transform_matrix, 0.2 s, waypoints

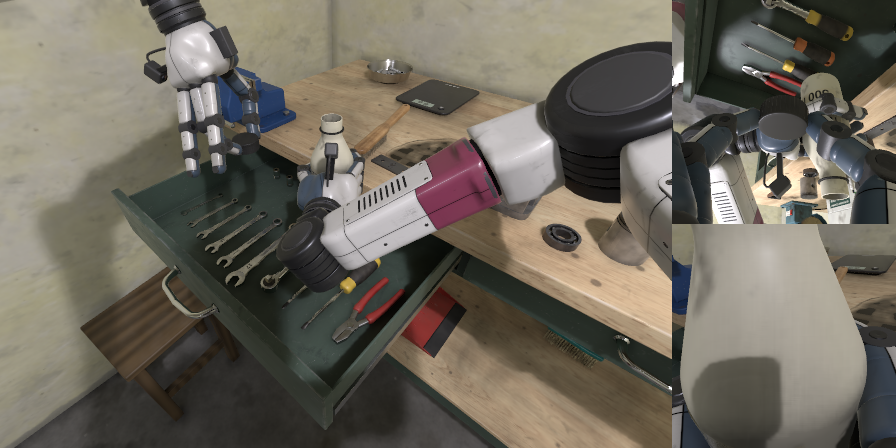R 721 -33 969, 98 -17 -5, -17 -99 -1, 13, tips 0 -20 142, 23 10 143, 0 10 144, -23 10 144. L 661 106 1055, -14 -32 -94, 91 -40 0, 30, tips 0 24 144, 23 -88 141, 0 -23 146, -23 -87 141. Camera 216 -5 1283, 74 -4 -67, -6 -100 0
right matrix: 0.050 -0.170 0.984 0.721 -0.014 -0.985 -0.170 -0.033 0.999 -0.005 -0.052 0.969; gripper: 0.013; thumb: 0.000 -0.020 0.142; index: 0.023 0.010 0.143; middle: 0.000 0.010 0.144; ring: -0.023 0.010 0.144
left matrix: 0.378 0.914 -0.144 0.661 0.857 -0.405 -0.320 0.106 -0.351 -0.002 -0.937 1.055; gripper: 0.030; thumb: 0.000 0.024 0.144; index: 0.023 -0.088 0.141; middle: 0.000 -0.023 0.146; ring: -0.023 -0.087 0.141

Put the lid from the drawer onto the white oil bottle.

right matrix: 0.051 -0.185 0.982 0.721 -0.017 -0.983 -0.184 -0.032 0.999 -0.007 -0.053 0.970; gripper: 0.000; thumb: 0.000 -0.001 0.135; index: 0.023 0.006 0.142; middle: 0.000 0.005 0.142; ring: -0.023 0.004 0.141
left matrix: 0.152 0.987 -0.059 0.662 0.924 -0.163 -0.346 0.094 -0.351 -0.001 -0.936 1.068; gripper: 0.016; thumb: 0.000 0.001 0.134; index: 0.023 -0.090 0.140; middle: 0.000 0.013 0.127; ring: -0.023 -0.089 0.140
